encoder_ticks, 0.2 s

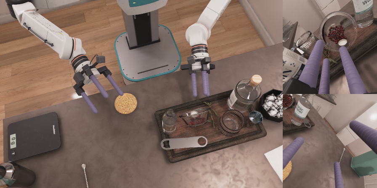R joints 141 71 50 110 63 23 -57, 741 -304 196, 91 36 -22, 20 8 98, 116. L joints 134 27 46 107 -139 -46 -76, 782 52 108, 93 -23 -29, -32 -89 -32, 43. Torso joints 570. Camera 1114 -216 967, -42 4 -91, 26 96 -8
3648,2853,2621,3300,2761,2315,1404,116,3572,2360,2567,3266,470,1520,1179,43,570

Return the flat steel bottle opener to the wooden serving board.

3650,2852,2620,3300,2766,2317,1399,116,3541,2371,2571,3279,370,1470,1177,43,570
